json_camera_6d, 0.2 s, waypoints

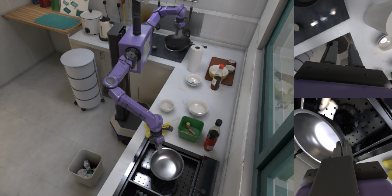R 73 314 1172, 15 90 41, -41 -32 85, 9. L 272 -554 1731, -1 71 70, 51 61 -61, 30. Base. Camera 1899, 2 -71 -70
{"right": {"position": [0.073, 0.314, 1.172], "rotation": [-0.899, 0.301, -0.318, -0.410, -0.324, 0.853], "gripper": 0.009}, "left": {"position": [0.272, -0.554, 1.731], "rotation": [0.863, -0.346, 0.369, 0.506, 0.608, -0.612], "gripper": 0.030}, "base": [0.000, 0.000, 0.000]}

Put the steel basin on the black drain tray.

{"right": {"position": [0.073, 0.343, 1.198], "rotation": [-0.902, 0.292, -0.317, -0.405, -0.321, 0.856], "gripper": 0.000}, "left": {"position": [0.272, -0.554, 1.731], "rotation": [0.863, -0.346, 0.369, 0.506, 0.608, -0.612], "gripper": 0.030}, "base": [0.000, 0.000, 0.000]}
